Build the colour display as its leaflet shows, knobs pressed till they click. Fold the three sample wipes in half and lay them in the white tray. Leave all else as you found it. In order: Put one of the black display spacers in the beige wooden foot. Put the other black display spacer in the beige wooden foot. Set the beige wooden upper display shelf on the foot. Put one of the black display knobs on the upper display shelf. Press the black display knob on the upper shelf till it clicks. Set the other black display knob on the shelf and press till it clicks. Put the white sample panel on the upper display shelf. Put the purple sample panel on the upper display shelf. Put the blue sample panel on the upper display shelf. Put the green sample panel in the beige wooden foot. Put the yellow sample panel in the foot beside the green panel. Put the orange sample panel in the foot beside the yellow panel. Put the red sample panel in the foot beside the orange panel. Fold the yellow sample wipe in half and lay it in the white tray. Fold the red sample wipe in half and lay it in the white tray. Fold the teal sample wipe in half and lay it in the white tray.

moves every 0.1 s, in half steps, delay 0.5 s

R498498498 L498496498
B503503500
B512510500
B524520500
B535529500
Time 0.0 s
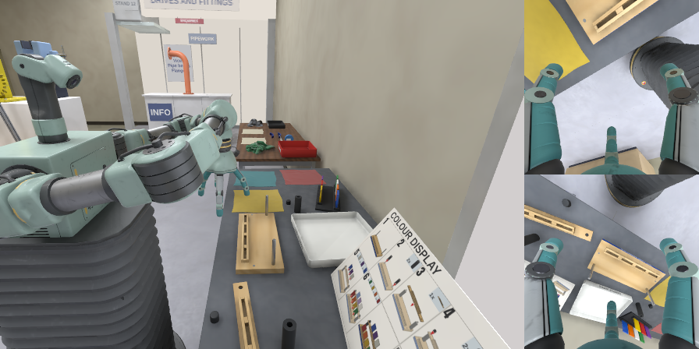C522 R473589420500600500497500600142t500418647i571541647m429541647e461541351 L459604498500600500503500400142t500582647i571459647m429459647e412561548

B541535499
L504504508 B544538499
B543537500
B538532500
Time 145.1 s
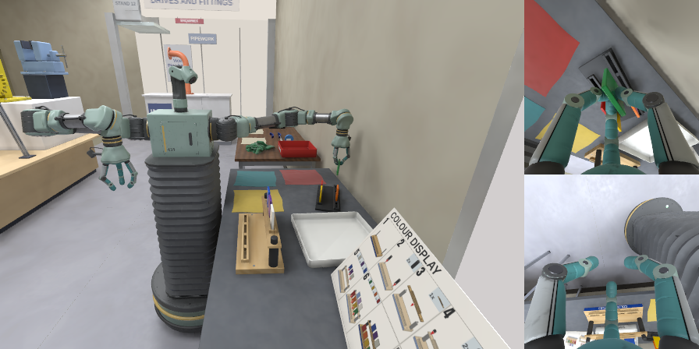C522 R374599467501600500557500582044t500470646i526515647m474515646e305546480 L608611572500600500597500474005t500514646i507495644m492495645e543558600

L413476403501494502500
L413476403501494502500t500485492
L413476403498494501500
L413476403498494501500e522514453
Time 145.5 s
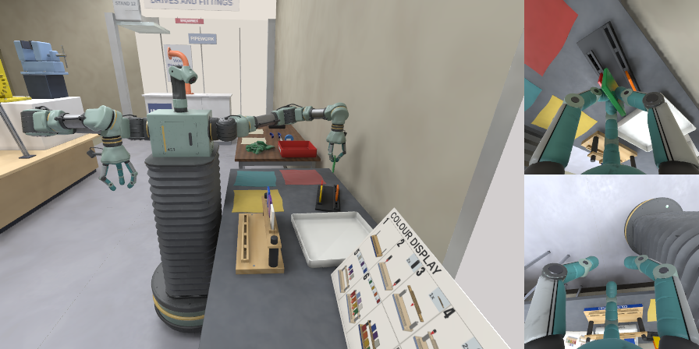C522 R374600467501600500557500582044t500470646i526515647m474515646e305546480 L596603558501600500597499477005t500514646i507495644m492495645e542554602

L413476403498494501500
L413476403500494500500
L413476403500494500500
L413476403500494500500
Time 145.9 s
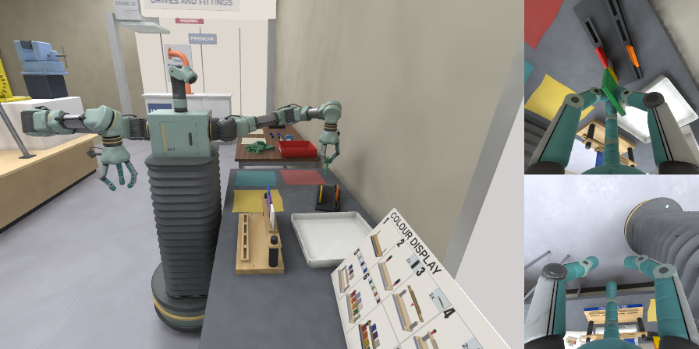C522 R374600467501600500557500582044t500470646i526515647m474515646e305546480 L583600543500600500598500480005t500514646i507495644m492495645e543554600

L413476405498494501500
L413474405498494501500
L413476405498494501500
L413476403501494502500
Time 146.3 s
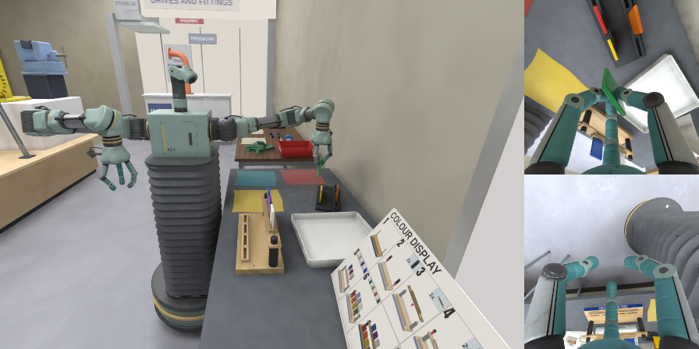C522 R374599467501600500557500582044t500470646i526515647m474515646e305546480 L570596527500600500599500483005t500514646i507495644m492495645e546556592

L416478406501494502500
L428482423
L446486443498496501500
L460488459498496501500
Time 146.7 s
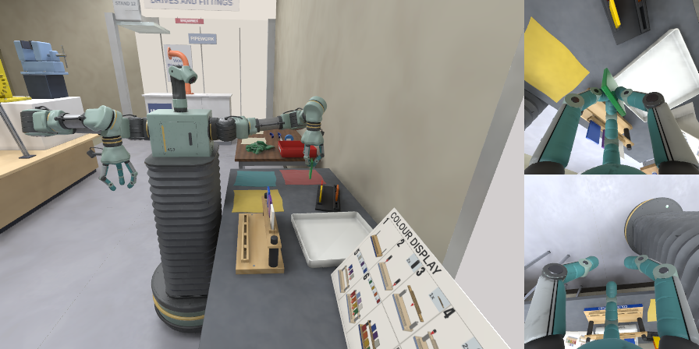C522 R374600466501600500557500582044t500470646i526515647m474515646e305546480 L556593511501600500599499487005t500514646i507495644m492495645e550557580

L466488467
L469488470
L467488466500498500500
L453486449500496500500
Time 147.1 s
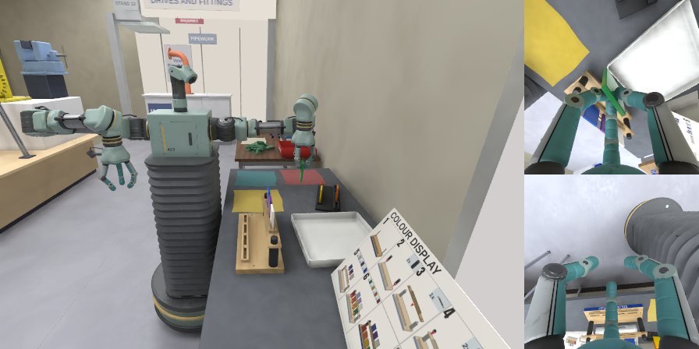C522 R374600466501600500557500582044t500470646i526515647m474515646e305546480 L544590497500600501599500489005t500514646i507495644m492495645e553562561

L435484428500492500500e482480412
L421482413499492498500e475470397
L413482405e469464391
L413482403499494498500e461462390
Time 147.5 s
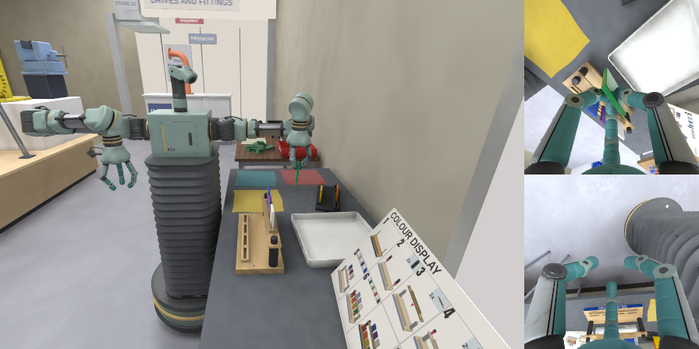C522 R374599467501600500557500582044t500470646i526515647m474515646e305546480 L539589491500600500600500491005t500514646i507495644m492495645e552563552

L413486403499494498500e454462389
L413488403500494496500e449462391
L411492404e444462396
L410494402500496496500e436458397
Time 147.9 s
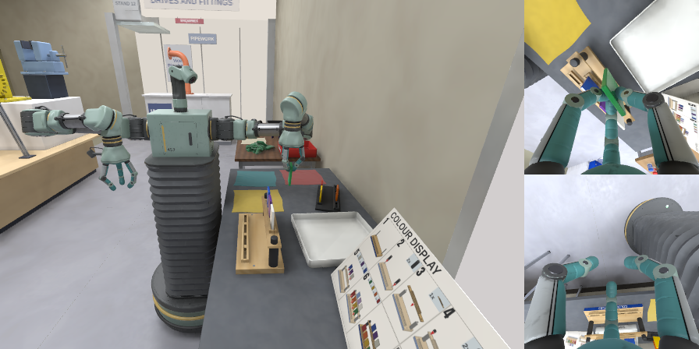C522 R374600466501600500557500582044t500470646i526515647m474515646e305546480 L527587478500600500600500495005t500514646i507495644m492495645e549559536

L410496402498494496500e428458399
L412496402498494496500
L413496403498494496500
L413504405500492496500
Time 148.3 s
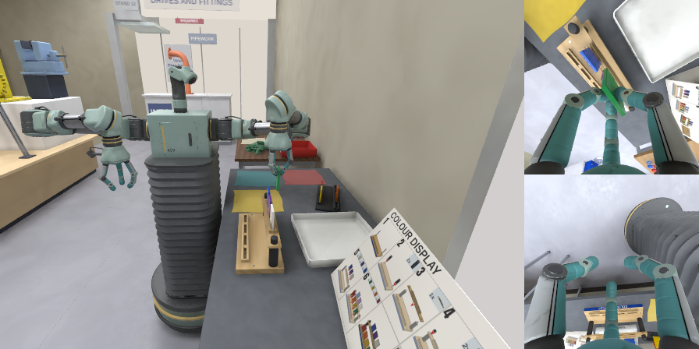C522 R374599466501600500557500582044t500470646i526515647m474515646e305546480 L516585464502600501600498498005t500514646i507495644m492495645e544555524

L416520411500492496500
L431550426
L449582446
L472606471
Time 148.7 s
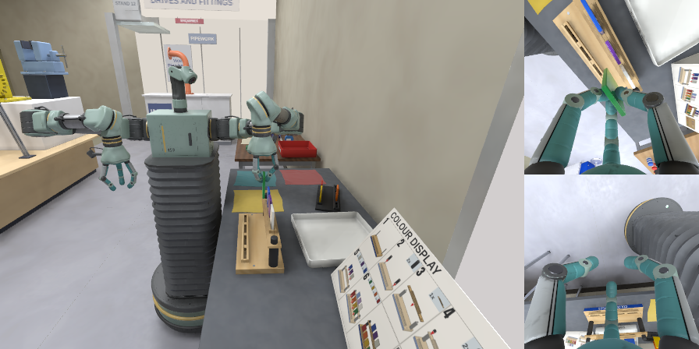C522 R374600466501600500557500582044t500470646i526515647m474515646e305546480 L502585448504600501600496500005t500514646i507495644m492495645e534548508

L486620489
L496626500
L499626503
L499616503
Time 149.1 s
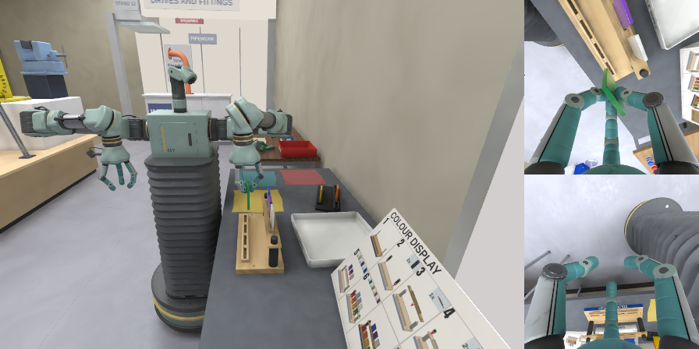C522 R374600466501600500557500582044t500470646i526515647m474515646e305546480 L490590434506600502600494504005t500514646i507495644m492495645e520548494

L499602503
L499582503
L499562503
L499536503
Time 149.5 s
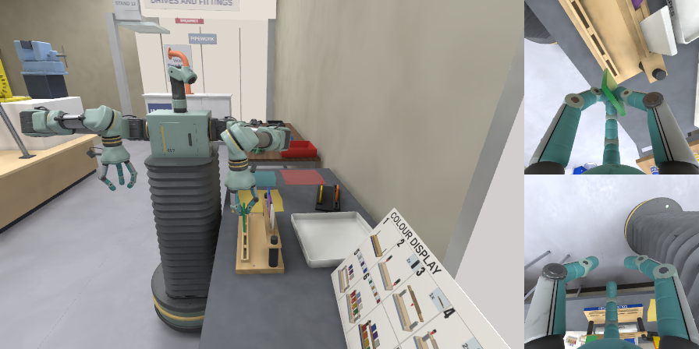C522 R374599467501600500557500582044t500470646i526515647m474515646e305546480 L487609431506600502600494504005t500514646i507495644m492495645e519560490

hold
hold
hold
hold
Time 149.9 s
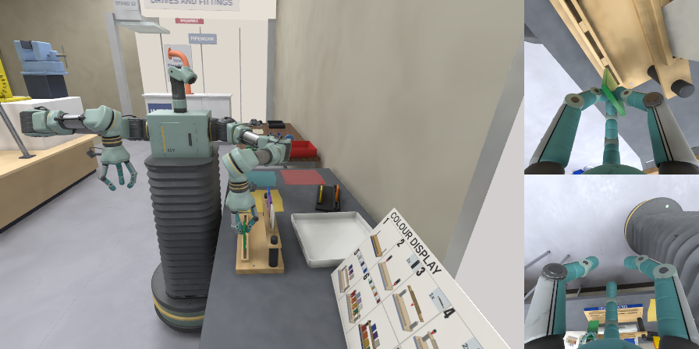C522 R374600466501600500557500582044t500470646i526515647m474515646e305546480 L487625431506600502600494504005t500514646i507495644m492495645e520571491

hold
L499498503
L500500500
L500504500
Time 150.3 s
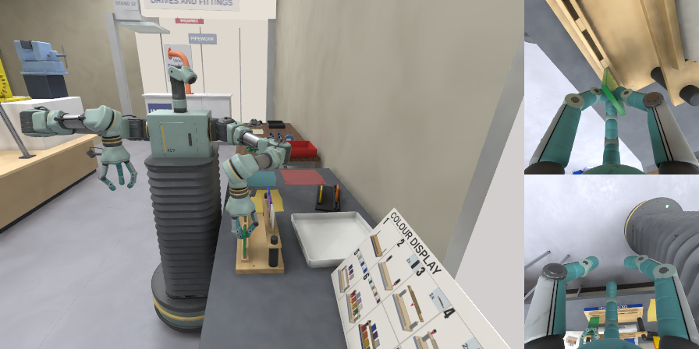C522 R374600466501600500557500582044t500470646i526515647m474515646e305546480 L487629431506600502600494504005t500514646i507495644m492495645e520574491

L501506497503500501500
L501508497
L502508499
L500510500
L501510502
L499510503
L499510503
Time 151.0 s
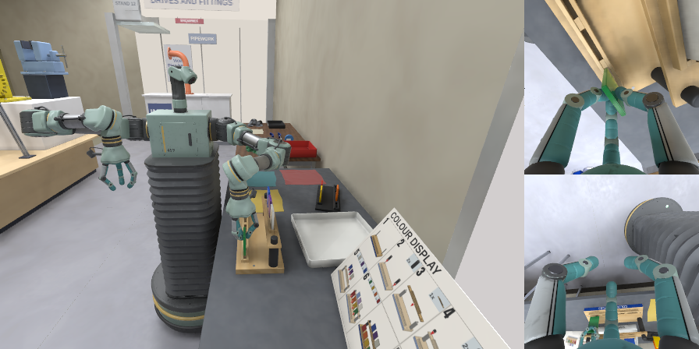C522 R374600467501600500557500582044t500470646i526515647m474515646e305546480 L488630430505600502600495504005t500514646i507495644m492495645e519574491

L499510503
L499510503
L499508503
L499506503
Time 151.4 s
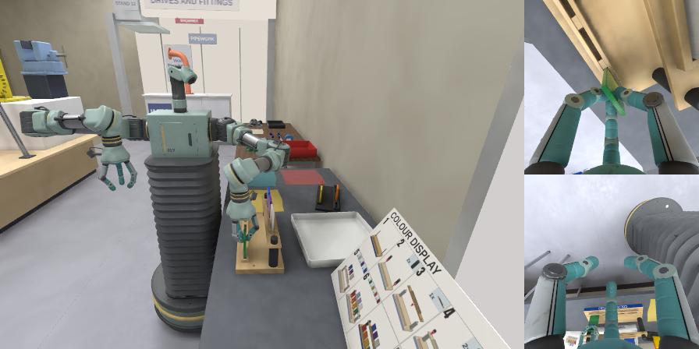C522 R374600466501600500557500582044t500470646i526515647m474515646e305546480 L488632430505600503600495504005t500514646i507495644m492495645e519575490

L499504503
L499502503
hold
hold
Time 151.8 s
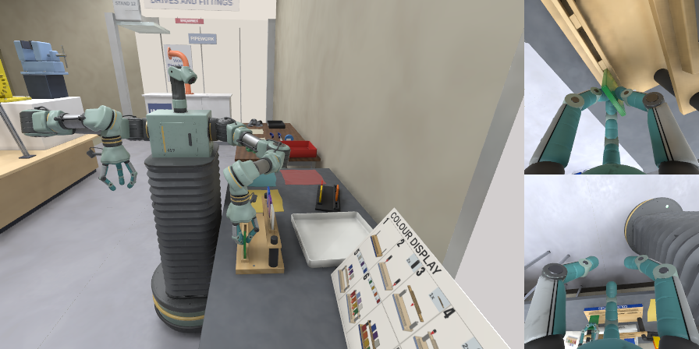C522 R374600466501600500557500582044t500470646i526515647m474515646e305546480 L488634430505600503600495504005t500514646i507495644m492495645e519577491

Lt500492496i499504499m501504498
Lt500501500i499500500m500500501
Lt500502500i501499500m499499500
Lt500502500i503499500m497499500
Lt500503500i504498500m496498500
Lt500507500i509496501m490495501
L499498503i509496502
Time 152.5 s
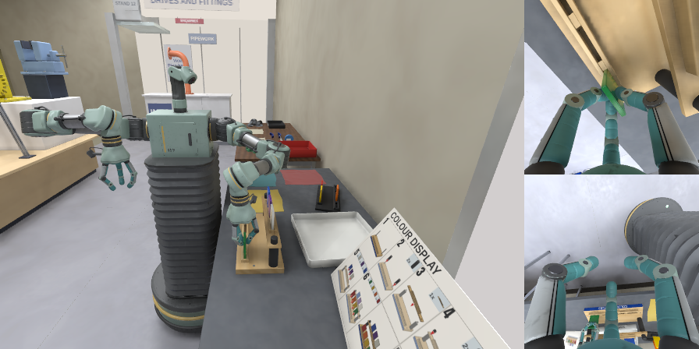C522 R374599467501600500557500582044t500470646i526515647m474515646e305546480 L488635430505600503600495504005t500514646i507495644m492495645e519577491

Lt500503500m493497501
Li504498501
Lm498499501
hold
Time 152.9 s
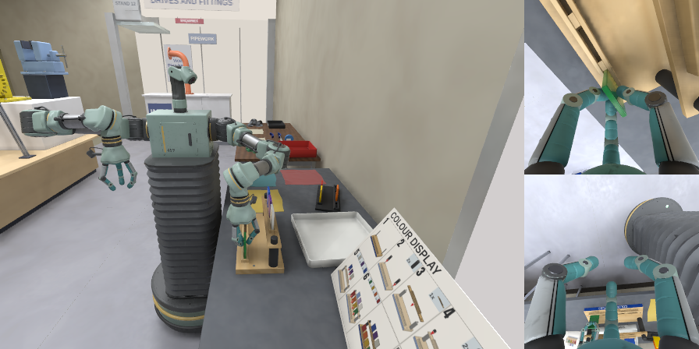C522 R374600466501600500557500582044t500470646i526515647m474515646e305546480 L488635430505600503600495504011t500517647i509494644m490494645e519578491

hold
L499476503t500501500i502499500m498499500
L499450503t500502500i503498500
L499414503m498499500
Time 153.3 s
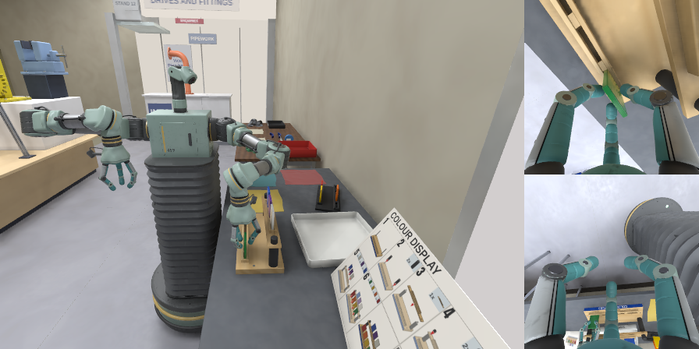C522 R374600467501600500557500582044t500470646i526515647m474515646e305546480 L488635430505600503600495504027t500523647i518490646m482489646e519578491

L499388503
L499372503
L500364504
L504364509e493420499
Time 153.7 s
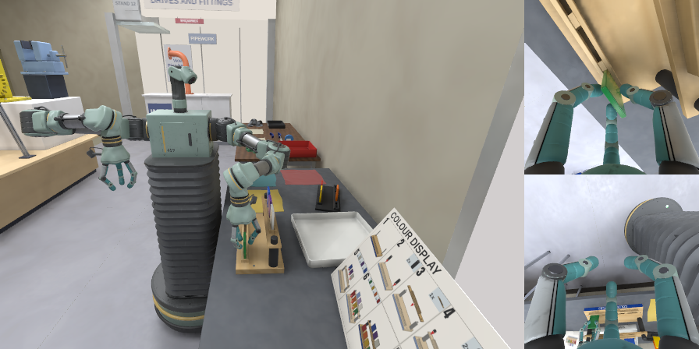C522 R374600466501600500557500582044t500470646i526515647m474515646e305546480 L488635430505600503600495504029t500523647i519489646m480489647e519577491

L511370519e498426505
L533402544498502501500
L558438570499506503500
L577470593499508503500
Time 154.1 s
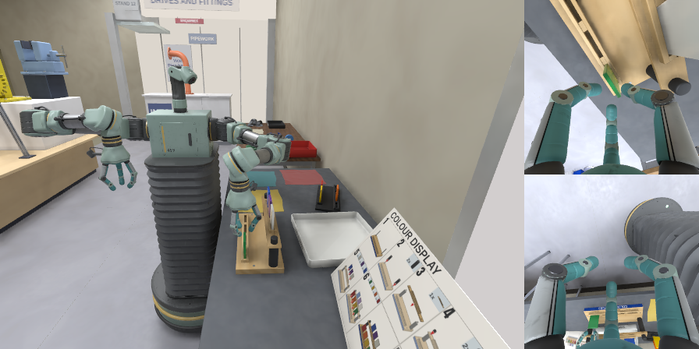C522 R374600466501600500557500582044t500470646i526515647m474515646e305546480 L488620430505600503600495504034t500525647i522487646m479488647e519568490

L586486604499508503500
L586494608499506503500
L586498608499506503500
L585498606501508502500
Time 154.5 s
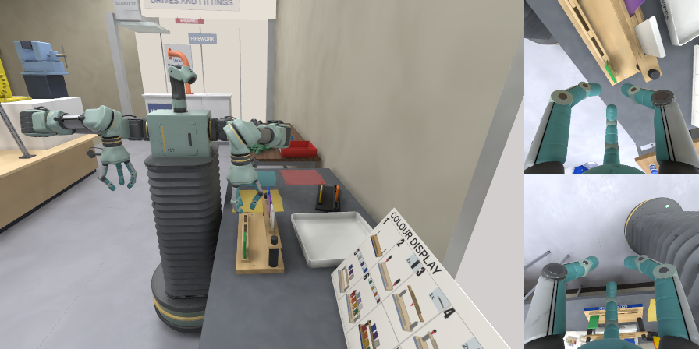C522 R374600466501600500557500582044t500470646i526515647m474515646e305546480 L491599434505600502600495504034t500525647i522487646m479488647e523555494

L585498606501508502500
L585498606501508502500
L585498606499506503500
L585498606499508503500
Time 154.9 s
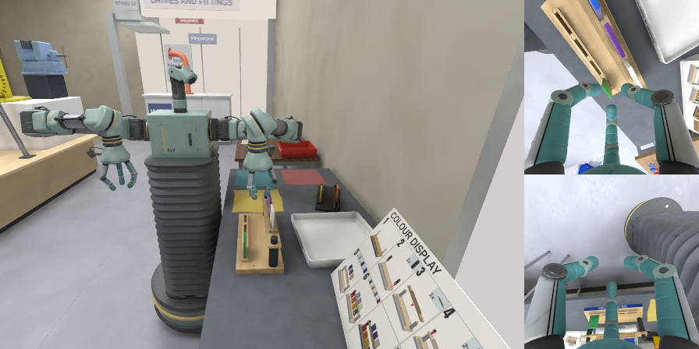C522 R374599467501600500557500582044t500470646i526515647m474515646e305546480 L504597449503600501600497500034t500525647i522487646m479488647e537556511

L585500606499508503500
L585504606501508502500
L585508606501508502500
L585514606501508502500
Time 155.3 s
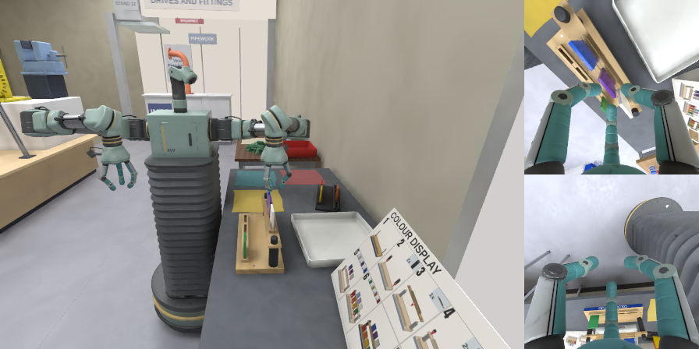C522 R374599467501600500557500582044t500470646i526515647m474515646e305546480 L516597464502600501600498496034t500525647i522487646m479488647e545557525

L584518605501508502500
L584524605500508500500
L584528603500510500500
L584532603500510500500
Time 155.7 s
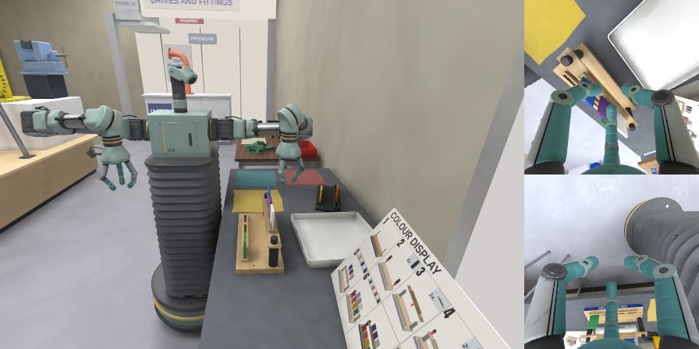C522 R374599467501600500557500582044t500470646i526515647m474515646e305546480 L530597480501600500600499492034t500525647i522487646m479488647e551560544

L583534601499510498500e487512598
L583536601501510497500
L583536601501510497500
L584536603500510500500
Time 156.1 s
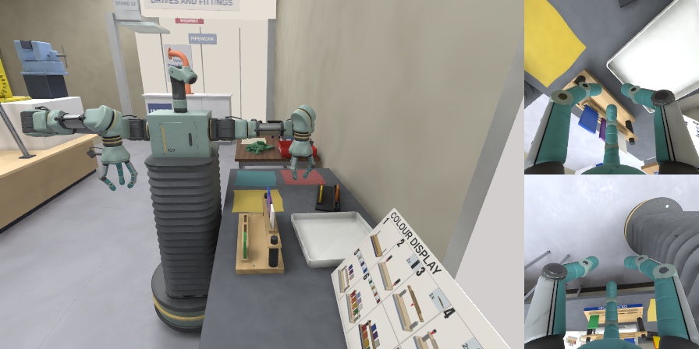C522 R374599467501600500557500582044t500470646i526515647m474515646e305546480 L544600497499600500599500487034t500525647i522487646m479488647e553565563

L583536601500510500500
L580544600500510500500
L574554592499508498500
L555568569e484524538
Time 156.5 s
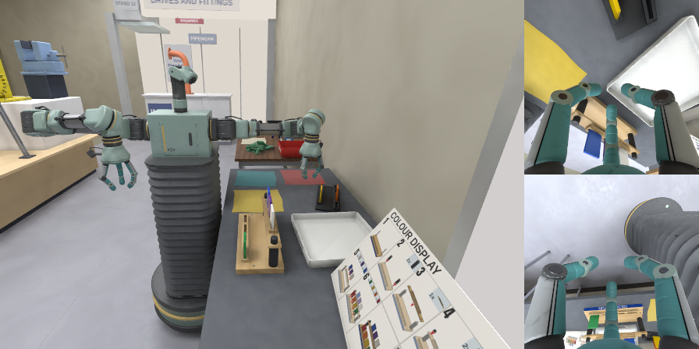C522 R374599467501600500557500582044t500470646i526515647m474515646e305546480 L558606512499600500598501482034t500525647i522487646m479488647e551568580

L534576546e488534523
L515570524e493536510
L504556509
L500536504
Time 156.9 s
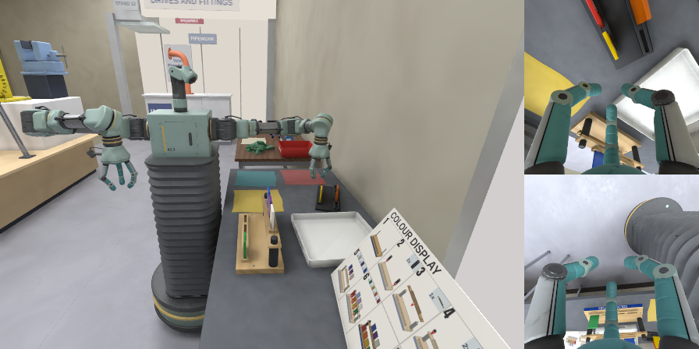C522 R374599467501600500557500582044t500470646i526515647m474515646e305546480 L571613528499600500597501476034t500525647i522487646m479488647e547569593

hold
hold
L496500502500502500500
hold
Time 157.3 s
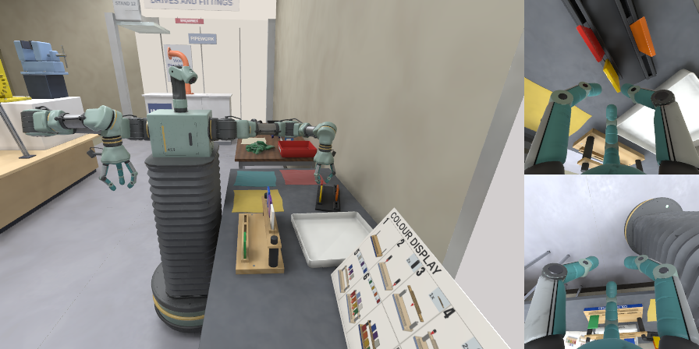C522 R374599467501600500557500582044t500470646i526515647m474515646e305546480 L579624537499600499597500474034t500525647i522487646m479488647e544573598

hold
L498502501
L496506502502500499500
L496516502
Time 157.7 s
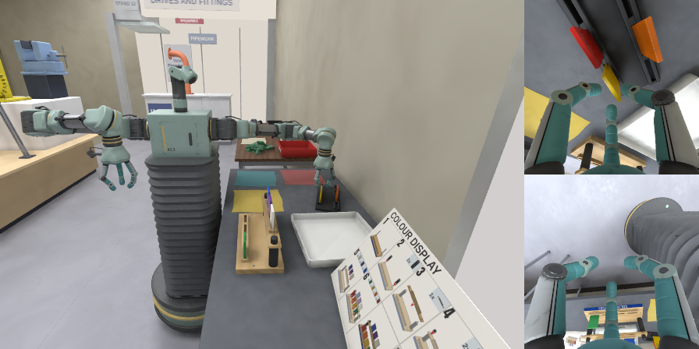C522 R374600467501600500557500582044t500470646i526515647m474515646e305546480 L579629537500600499597500474034t500525647i522487646m479488647e544576599

L496522500
L498528501
L498528501
L499524503
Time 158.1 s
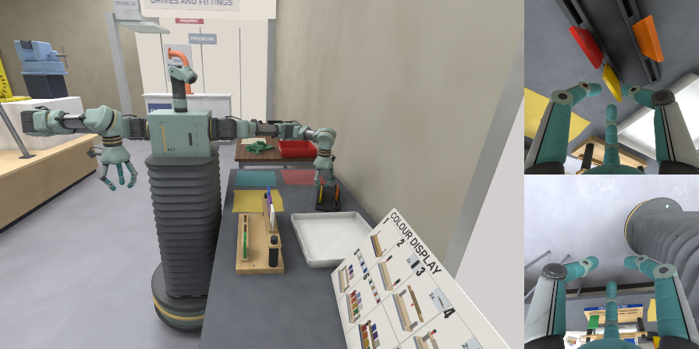C522 R374600467501600500557500582044t500470646i526515647m474515646e305546480 L579629537500600500596500473034t500525647i522487646m479488647e544576599

L499516503
hold
hold
L496498502
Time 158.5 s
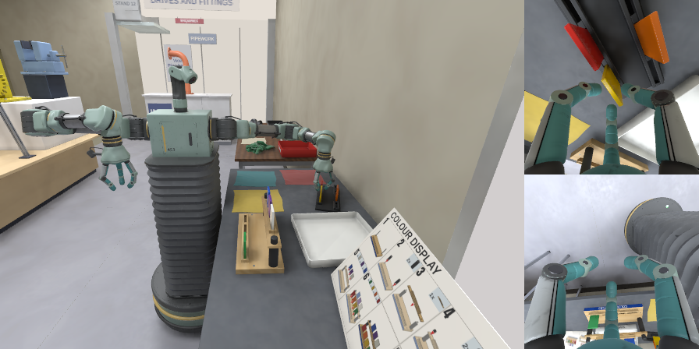C522 R374599467501600500557500582044t500470646i526515647m474515646e305546480 L579633537500600500596500473034t500525647i522487646m479488647e544577598

hold
hold
hold
Lt500495500i497502500m504502500
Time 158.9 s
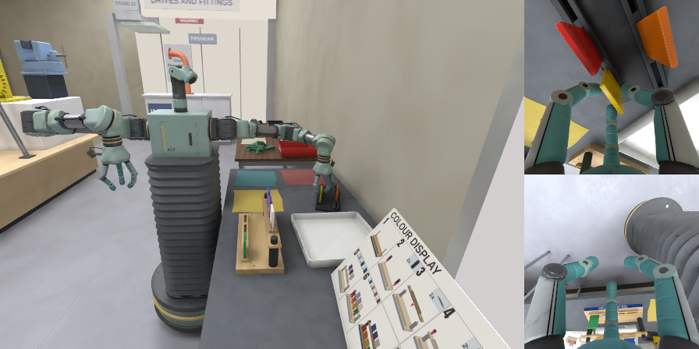C522 R374599467501600500557500582044t500470646i526515647m474515646e305546480 L579637537500600501596500473034t500525647i522487646m479488647e544578598

Lt500487500i490506500m510506500
Lt500487500i490506500m511506500
Lt500494500i491506500m505503500
Li495503500m503502500
Lt500495498i497502498m504503498
Lt500490496i492505495m510506495
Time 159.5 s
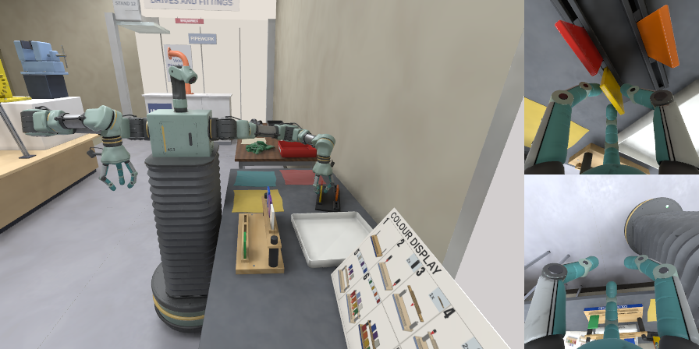C522 R374599467501600500557500582044t500470646i526515647m474515646e305546480 L579637537500600500596500474029t500522647i520488646m480489647e544578598

Lt500486493i487508491m514509491
Lt500487493i487509491m514510491
Lt500487493i491509493m509509493
Li493509495m508510494
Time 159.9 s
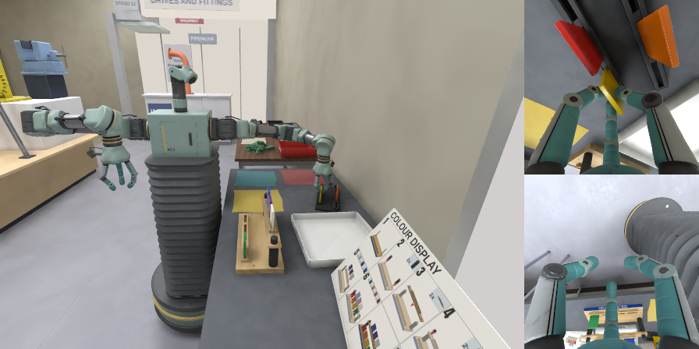C522 R374600467501600500557500582044t500470646i526515647m474515646e305546480 L579637537500600500596500474012t500514648i512493647m488493647e544578598

Li494509495
hold
hold
hold
Li494510495m507511494
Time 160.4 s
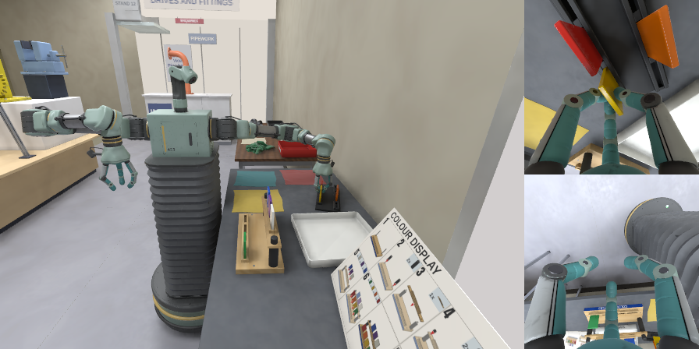C522 R374599467501600500557500582044t500470646i526515647m474515646e305546480 L579637537500600500596500473005t500512647i507493644m493493645e544578598

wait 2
L499490503
L499482503i495510495m506510494
L498470501
L498456501e503490497
L496428502t500486493i496510496e505478496
L496398502t500485492m505510495e505466496
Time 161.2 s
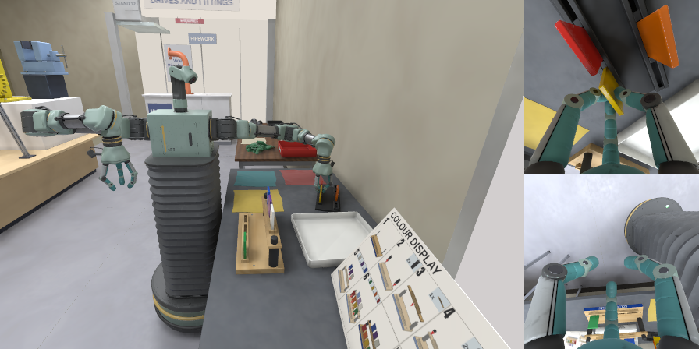C522 R374599467501600500557500582044t500470646i526515647m474515646e305546480 L579637537500600500596500474005t500512647i507494644m493494645e544578598

L493378499
L488370492
L469382475500496500500
L449398455500494500500i497510496m504511496
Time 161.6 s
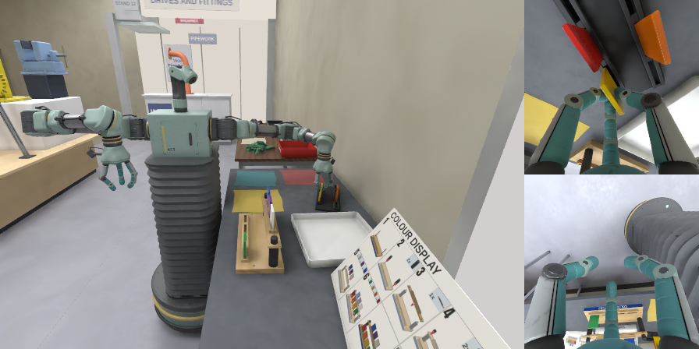C522 R374600467501600500557500582044t500470646i526515647m474515646e305546480 L579632537500600500596500474005t500513647i507494644m493494645e544576598

L428422434500492500500
L415440424500490500500
L408452417500488500500
L407456415500488500500
